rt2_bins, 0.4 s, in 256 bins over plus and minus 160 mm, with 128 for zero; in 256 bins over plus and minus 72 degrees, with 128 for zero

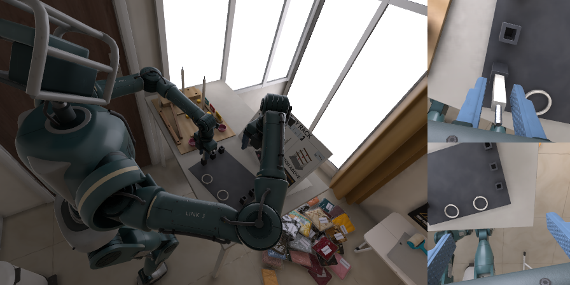R 458 -299 328, -1 -2 -100, 1 -100 2, 110. L 448 -38 79, 0 1 -100, 5 -100 -1, 30. Base. Camera 41 -518 869, 46 48 -74, 77 -63 8

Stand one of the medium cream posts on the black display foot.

0 128 128 128 128 128 128 0 128 128 159 128 128 128 185 128 128 128
